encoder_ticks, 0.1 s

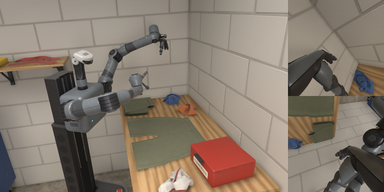R joints 105 36 -84 107 4 21 -28, 334 304 376, 14 98 14, -77 20 -61, 96, tips 17 -13 122, 29 106 123, 6 107 125, -18 107 121. L joints 4 130 11 79 82 -97 69, 431 638 501, 2 17 -99, -18 -97 -17, 96, tips 17 13 122, 29 -106 123, 6 -107 125, -18 -107 121. Torso joints 567. Base. Camera 849 -1147 844, -30 88 -37, 95 30 -6
3240,2454,1094,3266,2093,2285,1725,96,17,-13,122,29,106,123,6,107,125,-18,107,121,2097,3523,2177,2951,2981,948,2829,96,17,13,122,29,-106,123,6,-107,125,-18,-107,121,567,0,0,2048

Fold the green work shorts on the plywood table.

3168,2380,1137,3266,2285,2167,1815,96,17,-13,122,29,106,124,6,107,125,-18,107,121,2095,3525,2179,2949,2983,949,2828,96,17,13,122,29,-106,123,6,-107,125,-18,-107,121,566,0,0,2048
